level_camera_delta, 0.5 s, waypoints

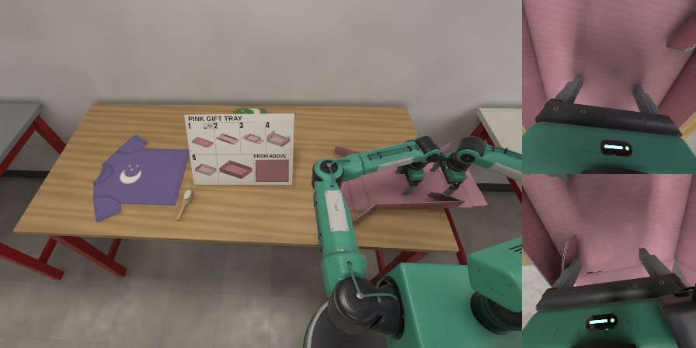R 679 941 611, 0 100 5, 0 -5 100, 110. L 548 963 630, 0 100 0, 1 0 -100, 95. Base. Camera 1777, -3 81 58, 100 4 0

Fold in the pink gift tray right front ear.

R517500514500500500500 L500515498500500501501 B500500500
